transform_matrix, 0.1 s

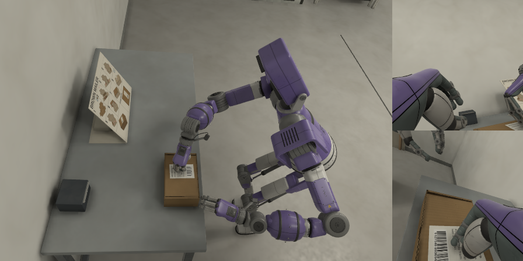R 528 143 876, -10 2 -100, 46 89 -2, 0, tips 10 54 116, 18 44 123, 1 52 125, -13 51 122. L 449 334 948, 72 -49 -49, -61 -12 -78, 20, tips 15 -29 124, 21 -64 125, 4 -65 125, -12 -65 121. Base. Camera 632 872 2054, -11 -63 -77, -99 5 11
right matrix: -0.884 0.458 -0.097 0.528 0.458 0.889 0.023 0.143 0.096 -0.024 -0.995 0.876; gripper: 0.000; thumb: 0.010 0.054 0.116; index: 0.018 0.044 0.123; middle: 0.001 0.052 0.125; ring: -0.013 0.051 0.122
left matrix: -0.324 -0.610 0.724 0.449 -0.863 -0.124 -0.490 0.334 0.388 -0.783 -0.486 0.948; gripper: 0.020; thumb: 0.015 -0.029 0.124; index: 0.021 -0.064 0.125; middle: 0.004 -0.065 0.125; ring: -0.012 -0.065 0.121
base: 0.000 0.000 0.000

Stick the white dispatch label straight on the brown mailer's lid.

right matrix: -0.883 0.456 -0.110 0.526 0.458 0.889 0.016 0.143 0.105 -0.036 -0.994 0.868; thumb: 0.012 0.047 0.118; index: 0.023 0.047 0.124; middle: 0.000 0.052 0.127; ring: -0.013 0.052 0.122
left matrix: -0.325 -0.611 0.722 0.450 -0.862 -0.123 -0.492 0.334 0.389 -0.782 -0.487 0.947; gripper: 0.021; middle: 0.005 -0.065 0.125; ring: -0.013 -0.065 0.121
